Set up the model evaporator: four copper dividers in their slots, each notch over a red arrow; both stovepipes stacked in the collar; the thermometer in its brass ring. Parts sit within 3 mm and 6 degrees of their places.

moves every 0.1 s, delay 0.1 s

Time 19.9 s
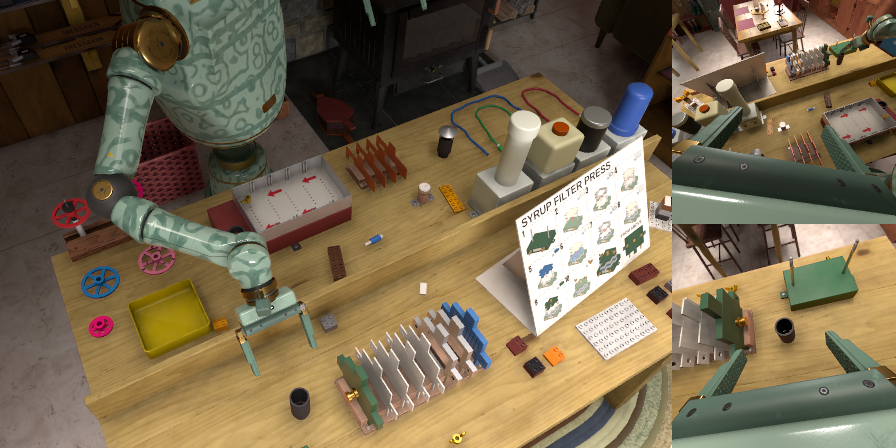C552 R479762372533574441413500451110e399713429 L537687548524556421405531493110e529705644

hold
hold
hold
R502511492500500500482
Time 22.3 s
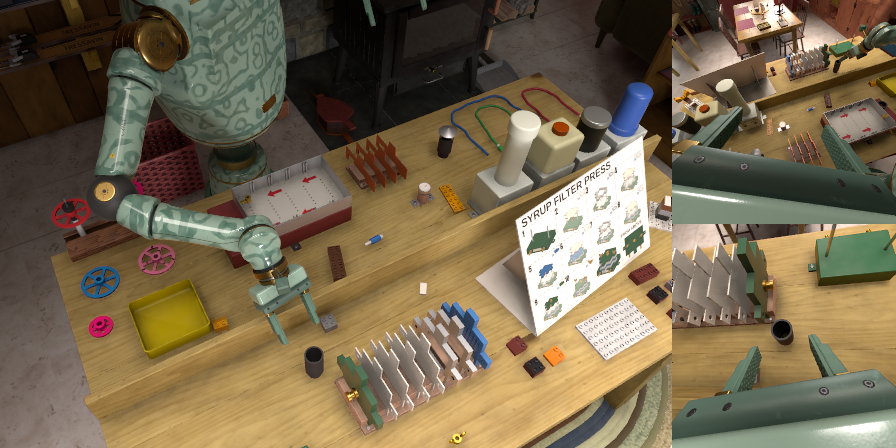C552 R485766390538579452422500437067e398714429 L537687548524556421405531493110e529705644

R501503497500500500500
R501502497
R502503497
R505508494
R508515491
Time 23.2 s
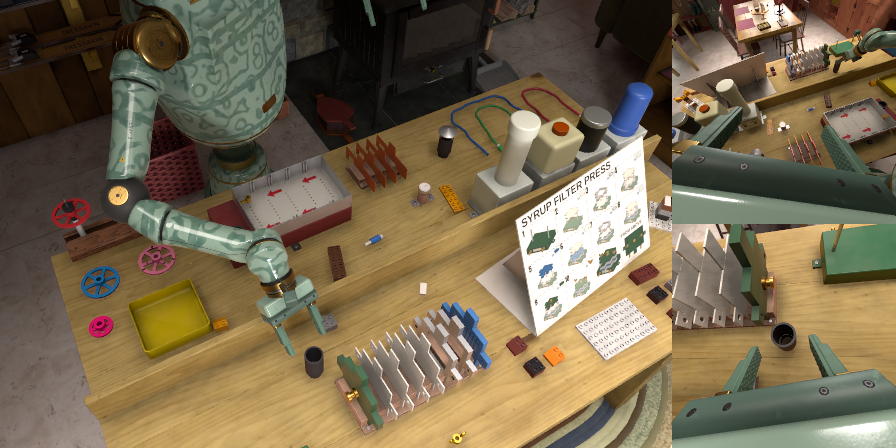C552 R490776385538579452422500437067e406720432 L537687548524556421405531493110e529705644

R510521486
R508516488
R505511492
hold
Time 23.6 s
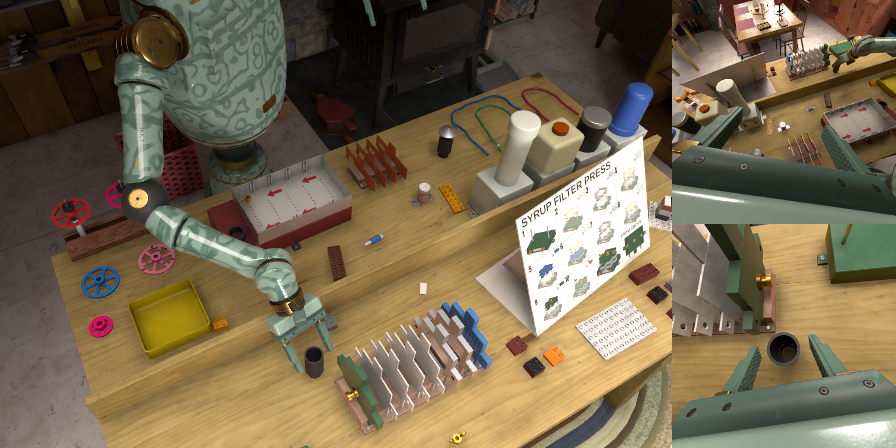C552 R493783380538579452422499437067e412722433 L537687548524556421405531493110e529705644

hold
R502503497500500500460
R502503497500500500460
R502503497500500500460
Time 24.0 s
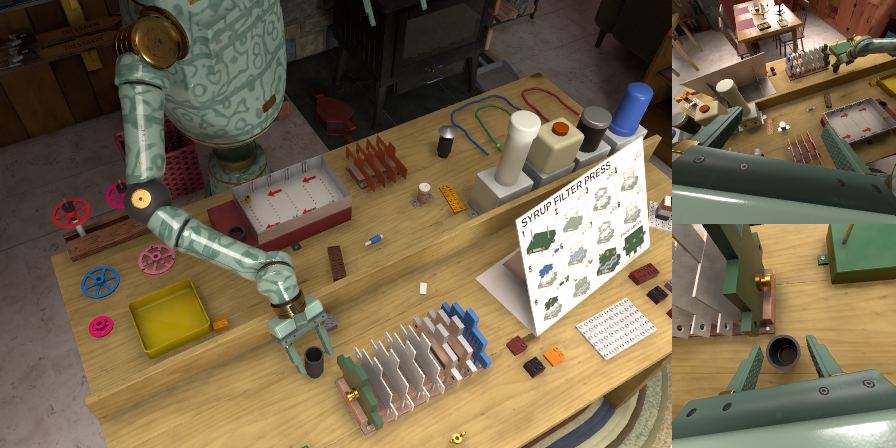C552 R493783380539579452422500437039e412722434 L537687548524556421405531493110e529705644

R501503497500500500490
R501503497500500500490
R502503497500500500490
hold
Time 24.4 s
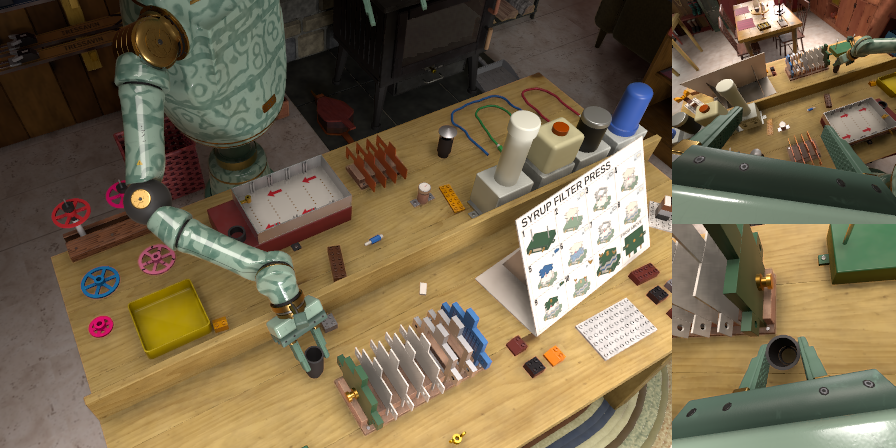C552 R493783380539579452423500437038e412722433 L537687548524556421405531493110e529705644

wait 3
R501493497
R501480497
R502466497
R503456497
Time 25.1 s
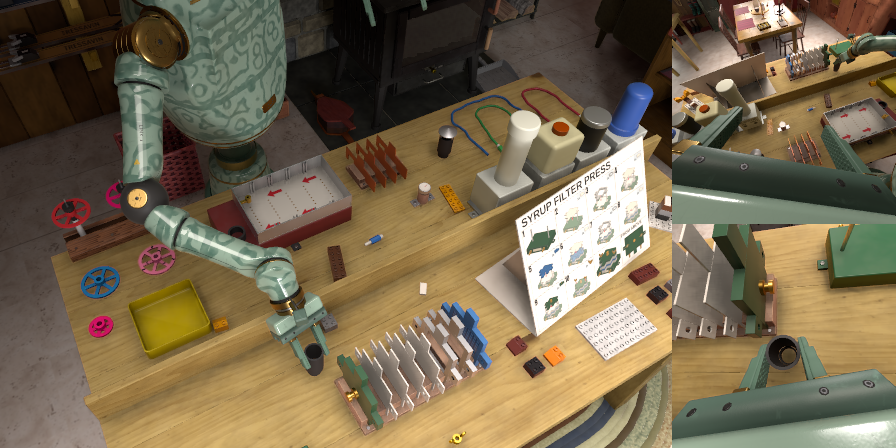C552 R493776380539579452423499437038e410719431 L537687548524556421405531493110e529705644

R503450498
R504449501
R508456513501496500500
R513465527501493500500
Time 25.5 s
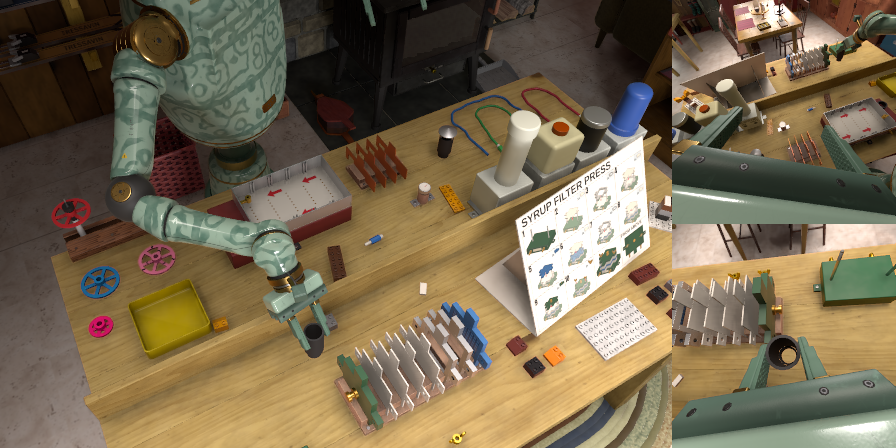C552 R494754382539579452423500436038e407711427 L537687548524556421405531493110e529705644

R518481540500490500500
R521496548500488500500
R521502549501488501500
R520503546501488501500
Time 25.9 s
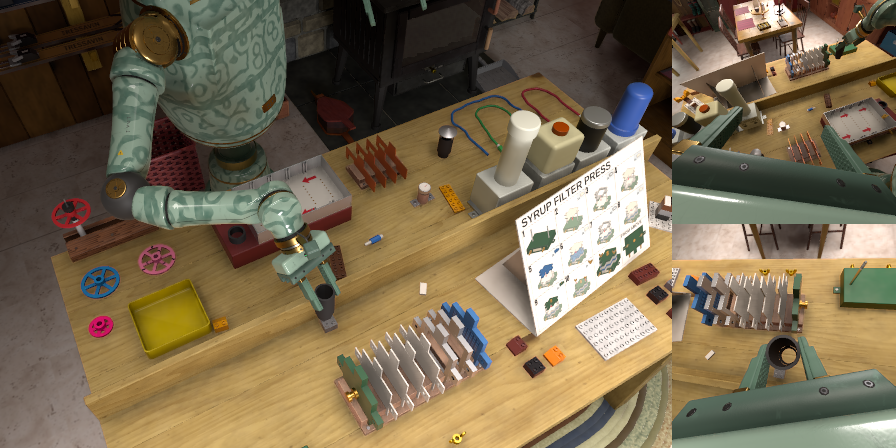C552 R501746401546579459434499425038e408711427 L537687548524556421405531493110e529705644

R516502535501491500500
R511502523501494500500
R507501510
R503502501500499500500
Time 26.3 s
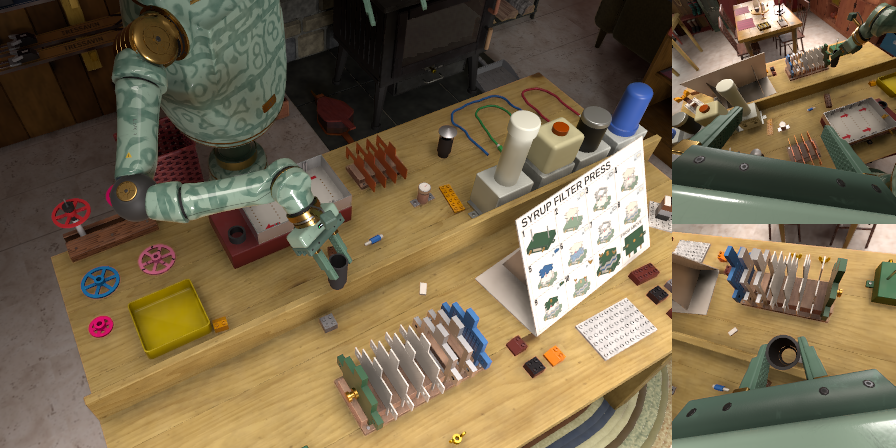C552 R506746416550579465444499417038e411713428 L537687548524556421405531493110e529705644

R502502498
hold
hold
hold
R502502498 B499501497
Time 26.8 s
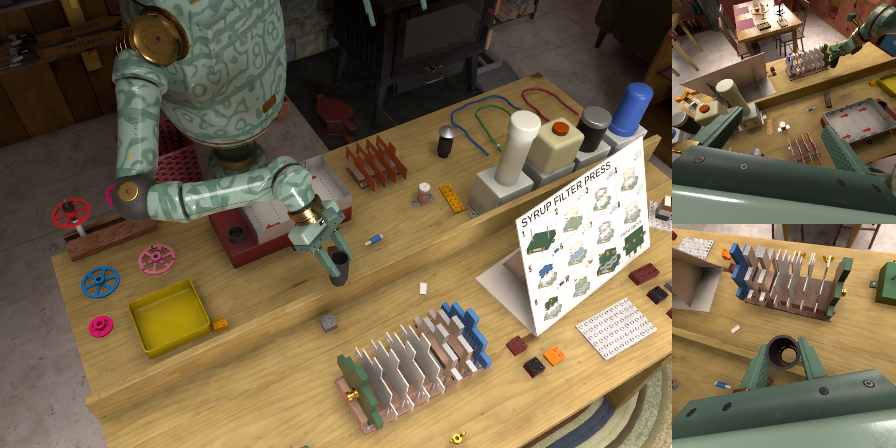C552 R506746416550579466444499417038e411713428 L537687548524556421405531493110e529705644

B496502487
B491504473
B486507460
B482509449
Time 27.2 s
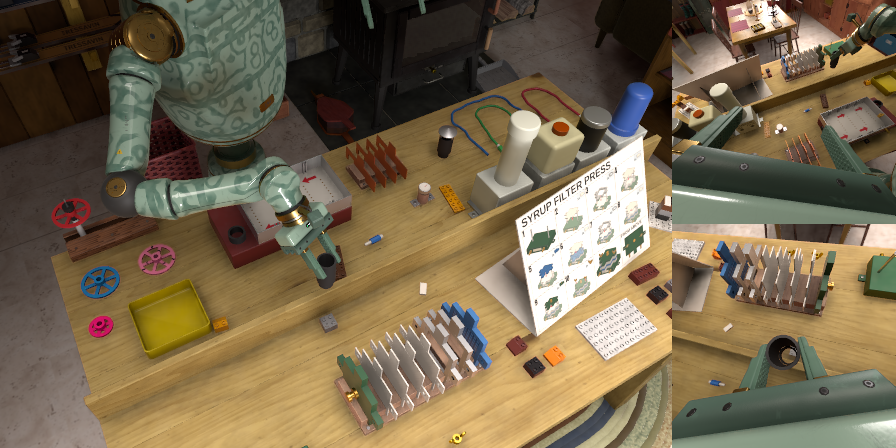C552 R493747414547579462438499421038e399713433 L535687543518556419405531500110e533705640

B479510440
B476512433
B475513428
B475513427
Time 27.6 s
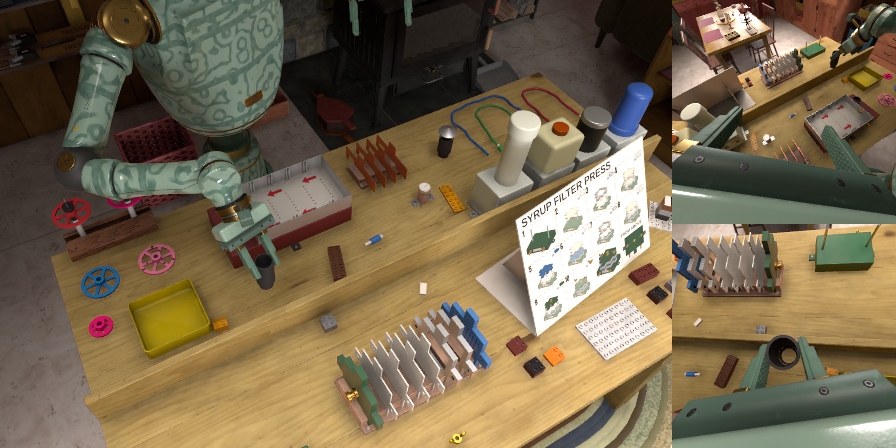C552 R457746414539579453424499435038e369713452 L524687532502556417407531519110e542705627

B476512430
B477512434
B480510442
B483508450
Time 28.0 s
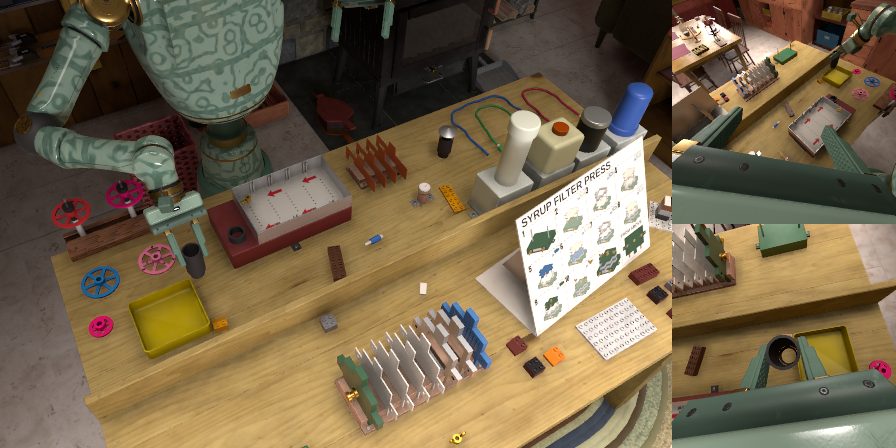C552 R422746422529579446412499452038e343713476 L511687524485556418413531537110e548705613

B487506463
B491504476
B497502490
hold
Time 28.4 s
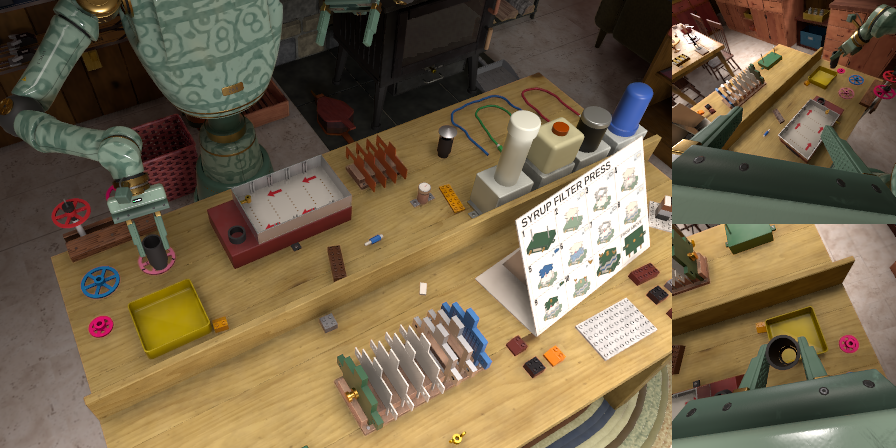C552 R406748425524579444408500460038e334713488 L503687519478556420416531545110e550705608

hold
hold
hold
hold
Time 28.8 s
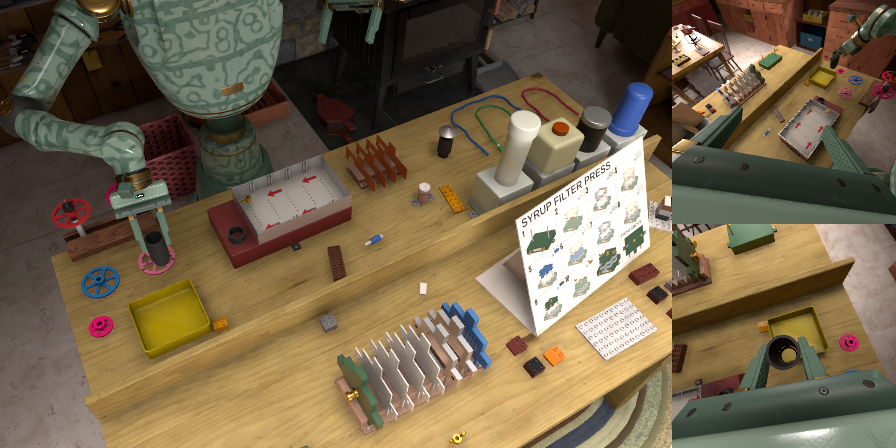C552 R410746427524579444409499459038e335713487 L506686522479555419416531544110e550705610

hold
hold
hold
R502501499
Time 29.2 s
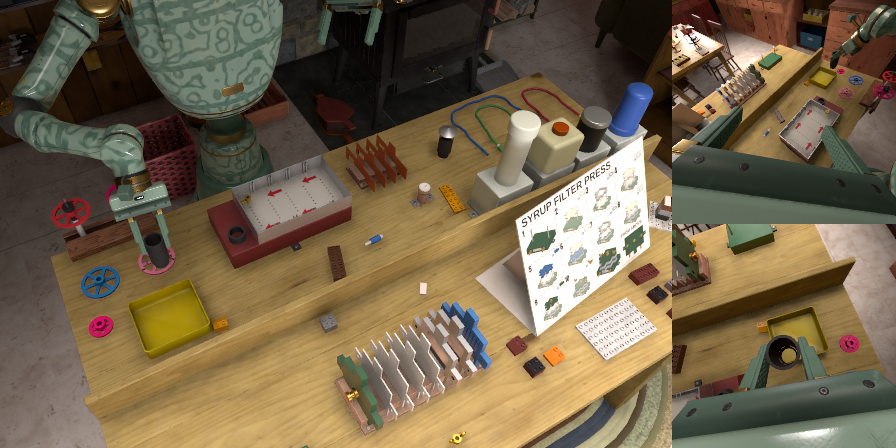C552 R409746426524579444409499459038e335713487 L506686521478555420416531544110e550705609

R503501499 L503503499
L502502499
L498501500499502501500
L493501499499505501500e503496498
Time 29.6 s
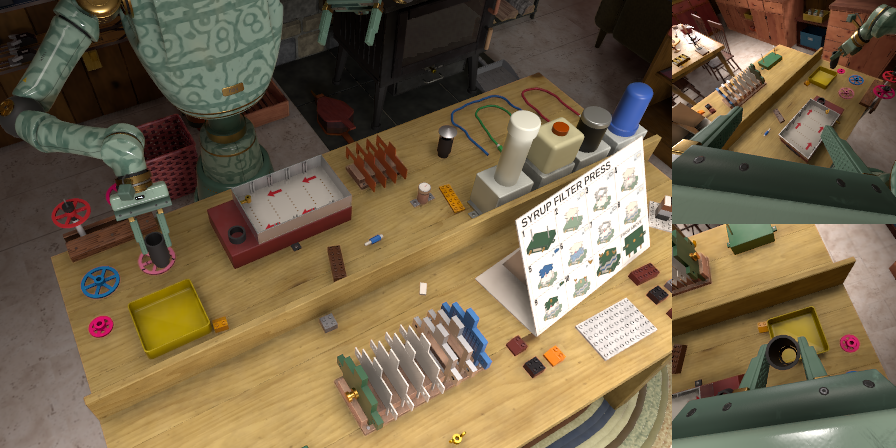C552 R409746426524579444409499459038e335713486 L505687521477555420416531545110e550706609

L488501499498508502500e502495497
L484499499497511503500e501497497
L479498499496513505500e501498497
L474496500495514507500e501498497
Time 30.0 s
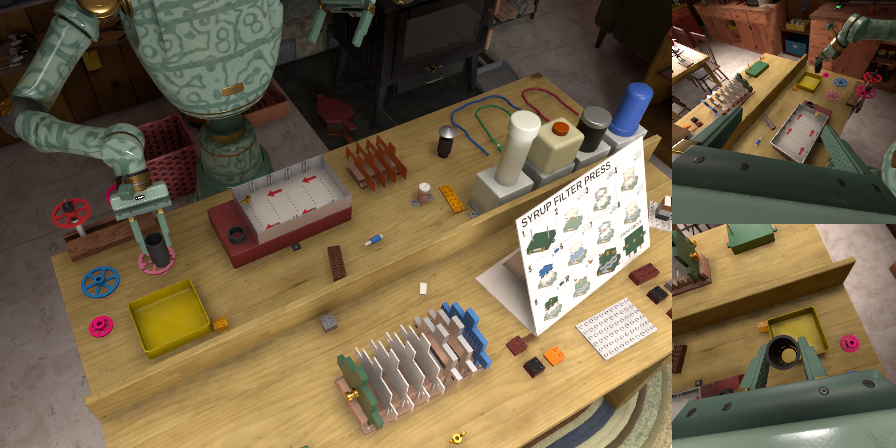C552 R409746426524579444409499459038e335713487 L497686520463550422423530556110e550706610

L471493502493516509500e500500497
L470489503492517511500e500501497
L469485505491517514500e500501497
L470480506490516517500e499502497
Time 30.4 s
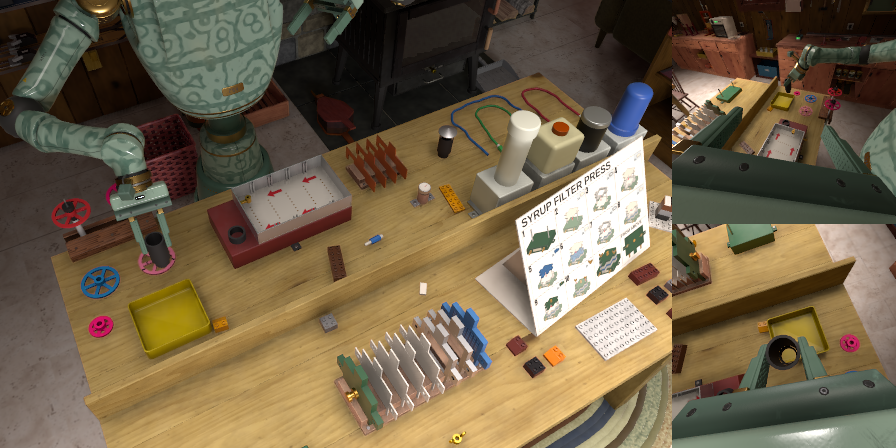C552 R409746426524579444409499459038e335713486 L483681522438533429433526570110e549707609

L473475506489515520500e499503498
L480470505489512524500e499503499
L488467503490509527500e499504500
L499466499491504529500e498503500
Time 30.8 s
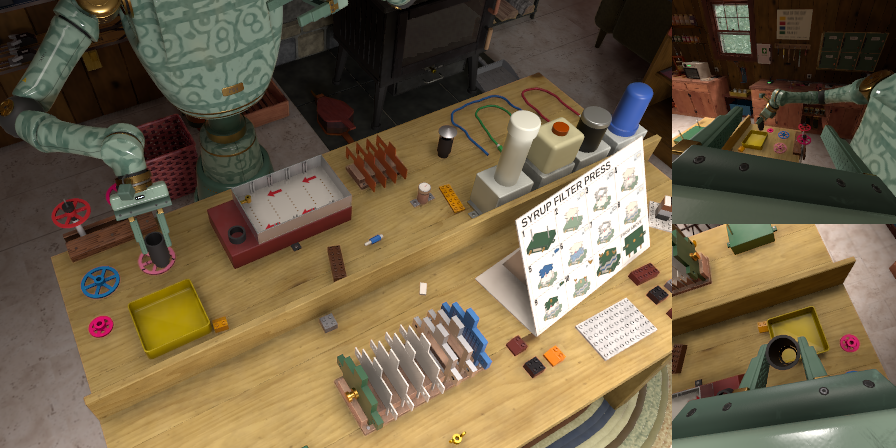C552 R409746426524579444409499459038e335713486 L472668524421498439440517578110e548711609

L509466494493500531500e499502502
L520470488495495532500e500500502
L531478480499490532500e500499503
L540489473504486532500
